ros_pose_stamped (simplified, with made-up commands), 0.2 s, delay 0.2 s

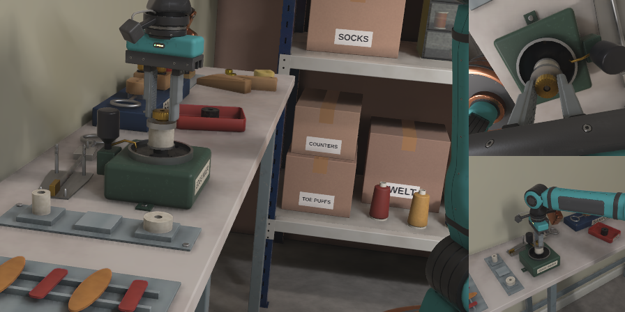R 471 495 132, 0 0 -100, 97 26 0, 28. Camera -197 1373 414, 49 -82 -30, -84 -53 7
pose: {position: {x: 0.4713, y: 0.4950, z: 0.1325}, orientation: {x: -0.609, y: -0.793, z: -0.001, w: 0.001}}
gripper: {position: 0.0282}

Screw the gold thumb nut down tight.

pose: {position: {x: 0.4711, y: 0.4951, z: 0.1320}, orientation: {x: -0.853, y: -0.522, z: -0.001, w: 0.001}}
gripper: {position: 0.0000}
